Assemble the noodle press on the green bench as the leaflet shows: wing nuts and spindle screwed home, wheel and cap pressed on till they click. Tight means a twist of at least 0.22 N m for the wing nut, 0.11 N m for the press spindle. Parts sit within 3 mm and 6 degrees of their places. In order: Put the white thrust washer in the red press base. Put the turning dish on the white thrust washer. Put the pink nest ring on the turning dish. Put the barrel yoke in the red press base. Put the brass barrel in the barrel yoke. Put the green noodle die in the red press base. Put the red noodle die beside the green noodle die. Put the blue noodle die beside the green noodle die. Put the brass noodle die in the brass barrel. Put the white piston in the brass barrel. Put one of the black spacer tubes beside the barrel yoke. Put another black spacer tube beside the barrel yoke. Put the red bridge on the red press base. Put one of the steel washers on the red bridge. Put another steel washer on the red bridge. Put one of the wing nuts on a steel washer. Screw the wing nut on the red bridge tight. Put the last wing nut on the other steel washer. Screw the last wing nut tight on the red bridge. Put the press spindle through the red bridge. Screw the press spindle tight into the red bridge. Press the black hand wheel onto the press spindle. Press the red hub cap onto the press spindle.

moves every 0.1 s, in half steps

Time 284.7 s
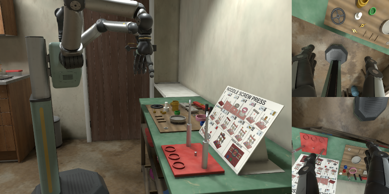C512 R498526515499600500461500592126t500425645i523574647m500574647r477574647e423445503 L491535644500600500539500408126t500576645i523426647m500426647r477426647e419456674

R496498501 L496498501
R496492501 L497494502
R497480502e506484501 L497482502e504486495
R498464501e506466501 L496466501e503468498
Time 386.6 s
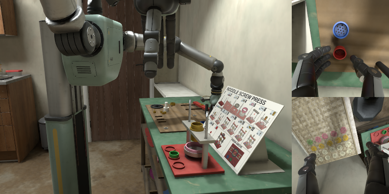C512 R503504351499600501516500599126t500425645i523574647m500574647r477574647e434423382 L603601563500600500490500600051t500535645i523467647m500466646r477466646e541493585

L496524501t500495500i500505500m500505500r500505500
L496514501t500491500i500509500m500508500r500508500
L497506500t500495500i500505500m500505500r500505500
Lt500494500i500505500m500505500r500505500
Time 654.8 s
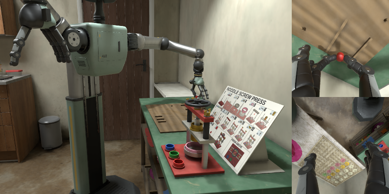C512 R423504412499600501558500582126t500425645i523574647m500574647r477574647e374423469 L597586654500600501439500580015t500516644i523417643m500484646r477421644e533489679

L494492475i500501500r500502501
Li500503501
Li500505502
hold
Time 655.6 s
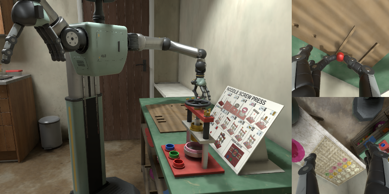C512 R418503407499600500560501580126t500425645i523574647m500574647r477574647e372423465 L599586641500600499442500581015t500516644i523422645m500484646r477422645e536489671

B524466475
B521471479
B512484488
hold
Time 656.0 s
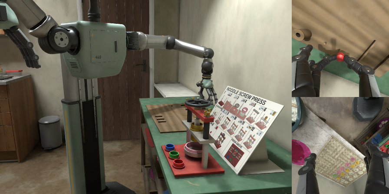C512 R409506390500600502564499577126t500425645i523574647m500574647r477574647e365423454 L602584615500600501446499584015t500516644i523422645m500484646r477422645e541489649

hold
hold
hold
hold
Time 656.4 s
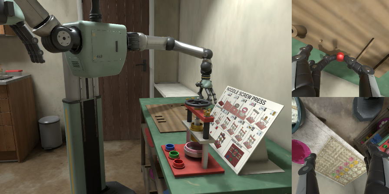C512 R410503396499600500564500577126t500425645i523574647m500574647r477574647e365423455 L602586620500600499446500584015t500516644i523422645m500484646r477422645e541489650

L497494490
hold
hold
hold
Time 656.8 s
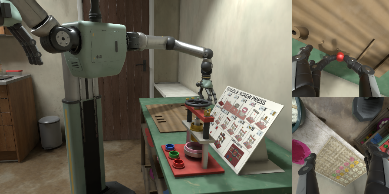C512 R409504393500600501564500577126t500425645i523574647m500574647r477574647e365423455 L602585618500600500446500584015t500516644i523422645m500484646r477422645e541489650

L499498498
L493488478
L484476455
L474464429
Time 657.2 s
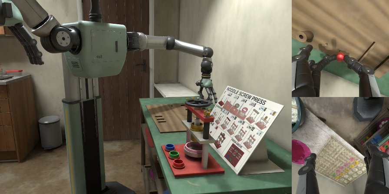C512 R410504394499600501564500577126t500425645i523574647m500574647r477574647e365423455 L601583614500600500446500584015t500516644i523422645m500484646r477422645e541489650

L466456411500502500500
L464450399500504500500
L465450396500506500500
Re503500498 L463452395498506501500e532474456
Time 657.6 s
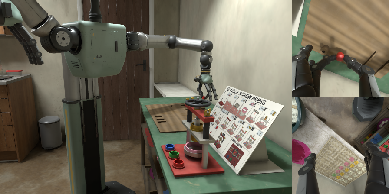C512 R409504394499600501564500577126t500425645i523574647m500574647r477574647e365423455 L593572590501600500449500586015t500516644i523422645m500484646r477422645e545487644

L463454395498506501500e533462448
L463452395500508500500e534458442
L462456396501510502500e534448432
L463456395498512501500e530434423
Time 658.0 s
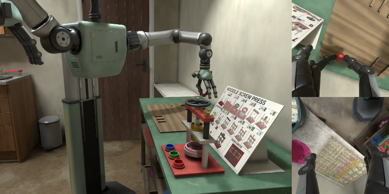C512 R409504394499600501564500577126t500425645i523574647m500574647r477574647e365423455 L586563569500600500454500589015t500516644i523422645m500484646r477422645e553478632

L464458392498512501500e525430416
L463460395500512500500e521444409
L464460392500512500500e515446404
L464464392498510501500e509452403
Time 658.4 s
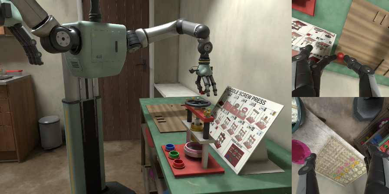C512 R409504394499600501564500577126t500425645i523574647m500574647r477574647e365423455 L577554542500600500463500593015t500516644i523422645m500484646r477422645e557464613

L465464394498512501500e505462404
L464466392500512500500e501472402
L464466392500510500500e492466396
L464466392498510501500e481458394
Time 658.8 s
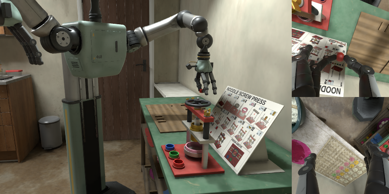C512 R409504393499600501564500577126t500425645i523574647m500574647r477574647e365423455 L569546517500600501471499596015t500516644i523422645m500484646r477422645e557456590

L464468392497510500500e476468398
L464470392499508498500e473482398
L465470394499508498500e468490394
L465470394498508501500e461494394
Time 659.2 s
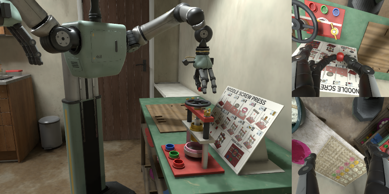C512 R409504393499600501564500577126t500425645i523574647m500574647r477574647e365423455 L561540493500600500478500597015t500516644i523422645m500484646r477422645e550450567

L465472394498506501500e448488394
L468476401e438486401
L471478414
L474484429
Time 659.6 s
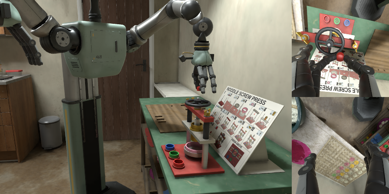C512 R409504393499600501564500577126t500425645i523574647m500574647r477574647e365423455 L554536474499600501479499598015t500516644i523422645m500484646r477422645e538448546

L482490446
L489498466
L494502482499500498500
L498502494
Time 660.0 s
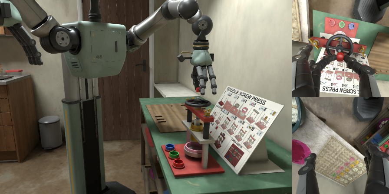C512 R409504393500600501564500577126t500425645i523574647m500574647r477574647e365423455 L551535464500600500479500598015t500516644i523422645m500484646r477422645e532450537

hold
hold
hold
hold
L502498506
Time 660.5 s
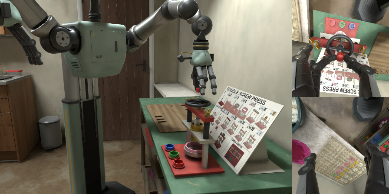C512 R409504393500600501564500577126t500425645i523574647m500574647r477574647e365423455 L551535464500600500479500598015t500516644i523422645m500484646r477422645e532450537

hold
hold
L499498506
hold
hold
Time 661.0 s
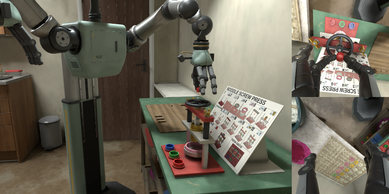C512 R409504393500600501564500577126t500425645i523574647m500574647r477574647e365423455 L552535464500600500479500598015t500516644i523422645m500484646r477422645e532450537

hold
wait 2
L496514501
L493526500497500500500
L494528502
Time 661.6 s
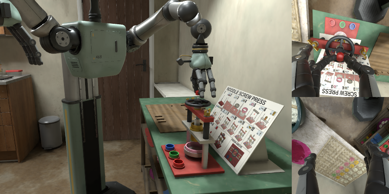C512 R409504393500600501564500577126t500425645i523574647m500574647r477574647e365423455 L551539464500600499479501598015t500516644i523422645m500484646r477422645e533452537

L500520503
L500516503
L500512503
L498508504
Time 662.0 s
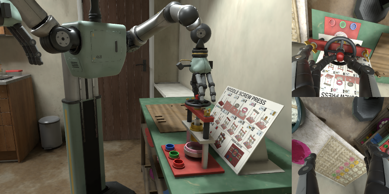C512 R409504393500600501564500577126t500425645i523574647m500574647r477574647e365423455 L551542464500600499479501598015t500516644i523422645m500484646r477422645e534454537

hold
hold
hold
L500510503
L500522503
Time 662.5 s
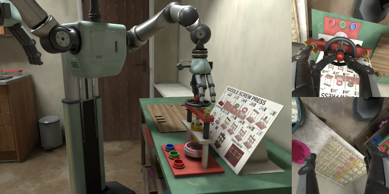C512 R409504393500600501564500577126t500425645i523574647m500574647r477574647e365423455 L551543464500600499479501598015t500516644i523422645m500484645r477422645e535455537

L499518506
hold
Lt500476488r500501500
L500514503
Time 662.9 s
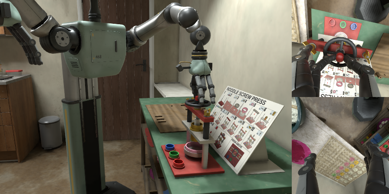C512 R409504393500600501564500577126t500425645i523574647m500574647r477574647e365423455 L551544464500600498479502598015t500516643i523422645m500484645r477423645e535455537

hold
hold
L501502504
L501492504
hold
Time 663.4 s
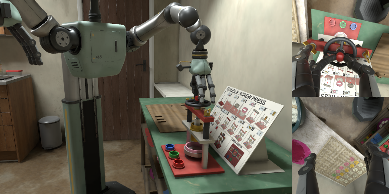C512 R409504393500600501564500577126t500425645i523574647m500574647r477574647e365423455 L551544464500600499479501598015t500516643i523422645m500484645r477423645e535455537

L499494506
hold
hold
L498498504t500481491m500532483
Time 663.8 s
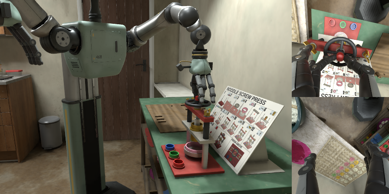C512 R409504393500600501564500577126t500425645i523574647m500574647r477574647e365423455 L551543464500600499479501598015t500516644i523422645m500484645r477423645e535455538

Lt500493498m500512496e492498493
L501500504t500501500m500500501
Lm500499500
hold
Lt500500499m500500499
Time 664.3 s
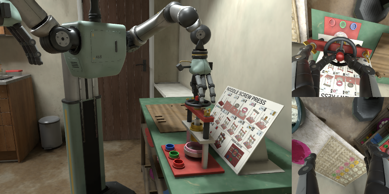C512 R409504393500600501564500577126t500425645i523574647m500574647r477574647e365423455 L551543464500600499479501598020t500518644i523422645m500481646r477423645e535454537

Lt500503500m500498500
L498498504t500507500i500492496m500494500r500492496
L498498504t500509501i500486492m500493500r500484491
Lt500506501i500486492m500496500r500483491
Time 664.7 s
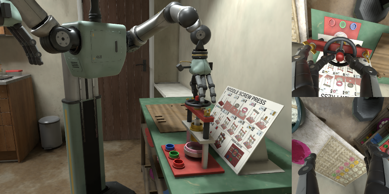C512 R409504393500600501564500577126t500425645i523574647m500574647r477574647e365423455 L551544464500600499479501598029t500524644i523416642m500477646r477416642e535454537

L500494503i500487492r500484489
L500476503t500504500i500490494m500497500r500489492
L496456508t500507500i500492494m500493500r500493494
L489448528t500510500i500494495m500490500
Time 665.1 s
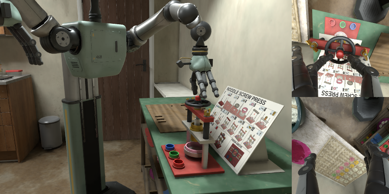C512 R409504393500600501564500577126t500425645i523574647m500574647r477574647e365423455 L551539464500600499479501598039t500529645i523402633m500473646r477399630e534452538

L481452554r500499499
L471470584501500502500e534464575
L465486604e533462588
L466496601r500497497e525466584
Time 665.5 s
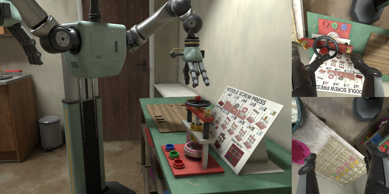C512 R409504393500600501564500577126t500425645i523574647m500574647r477574647e365423455 L545532480500600499479501598053t500536645i523398630m500465646r477400631e541443555

L467500590e520478570
L473502570r500497497
L478502554
L484502539
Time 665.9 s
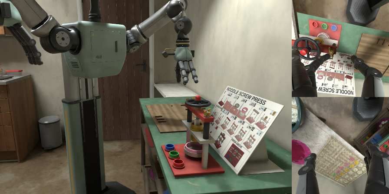C512 R409504393500600501564500577126t500425645i523574647m500574647r477574647e365423455 L539532496500600499479501598054t500536645i523398630m500465646r477400631e545440569

L492500526
hold
L498498507
hold
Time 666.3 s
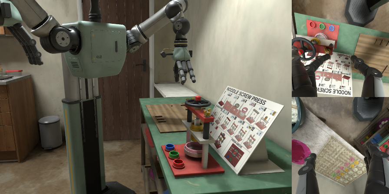C512 R409504393500600501564500577126t500425645i523574647m500574647r477574647e365423455 L538532499500600499479501598054t500536645i523398630m500465646r477400631e546440572

hold
hold
hold
L500500503
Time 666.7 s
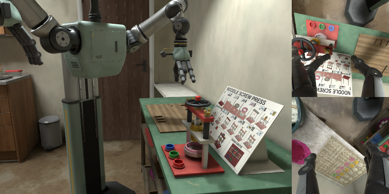C512 R409504393500600501564500577126t500425645i523574647m500574647r477574647e365423455 L538532499500600499479501598054t500536645i523398630m500465646r477400631e546440572

hold
hold
hold
hold
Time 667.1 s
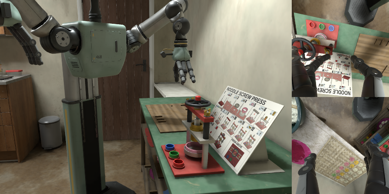C512 R409504393500600501564500577126t500425645i523574647m500574647r477574647e365423455 L538532499500600499479501598054t500536645i523398630m500465646r477400631e546440572

done
